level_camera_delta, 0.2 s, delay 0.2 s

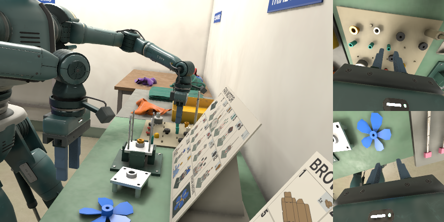R -172 296 551, 1 100 1, -14 1 -99, 43. L 87 351 1153, 0 100 0, -15 0 -99, 27. Base. Camera 421, 3 27 96, 99 -11 0

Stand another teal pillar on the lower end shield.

R500500500 L501530498500500500500 B500500500
